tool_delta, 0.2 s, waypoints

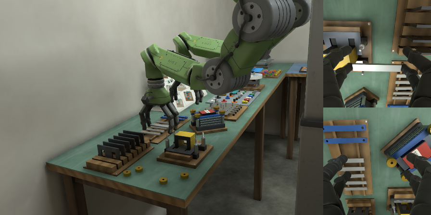R 87 335 1241, 0 100 0, 87 0 -50, 106, tips 18 -61 146, 18 61 147, -18 61 147, -18 -61 147. L -34 358 975, 0 100 1, -86 -1 50, 91, tips 18 54 147, 18 -53 147, -18 -54 147, -18 55 147. Base. Camera 464, -2 28 96, 100 7 0

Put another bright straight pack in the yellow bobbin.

R500500500500500500499t500500500i500501500m500500499r500500500 L525455501501500500501t500500500i500500500m500505500r500496501 B500500500
